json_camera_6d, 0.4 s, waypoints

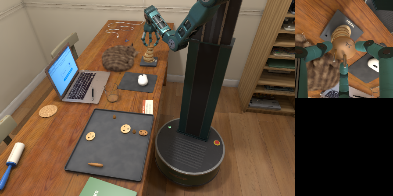R 22 -380 1428, 2 75 67, 2 67 -75, 50, tips 0 -34 153, 29 17 153, -29 17 153. Base. Camera 827, -2 -75 -67
{"arm": {"position": [0.022, -0.380, 1.428], "rotation": [1.000, -0.028, 0.001, 0.019, 0.665, -0.746], "gripper": 0.050, "thumb": [0.000, -0.034, 0.153], "index": [0.029, 0.017, 0.153], "middle": [-0.029, 0.017, 0.153]}, "base": [0.000, 0.000, 0.000]}

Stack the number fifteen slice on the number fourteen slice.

{"arm": {"position": [0.022, -0.388, 1.421], "rotation": [1.000, -0.028, 0.001, 0.019, 0.665, -0.746], "gripper": 0.052, "thumb": [0.000, -0.035, 0.153], "index": [0.029, 0.017, 0.153], "middle": [-0.030, 0.017, 0.153]}, "base": [0.000, 0.000, 0.000]}
